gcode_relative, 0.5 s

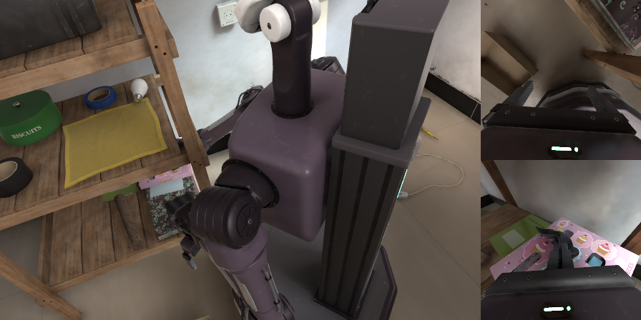R 766 -140 335, 88 4 -47, 5 -100 0, 4. L 322 134 309, 0 0 -100, 0 -100 0, 110. Base. Camera -176 456 1285, 45 -54 -71, -84 -53 -13

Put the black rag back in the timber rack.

T1 G91 G1 X1.6 Y-0.3 Z-7.3 A-0.4 B-0.1 C0.1 S45.7
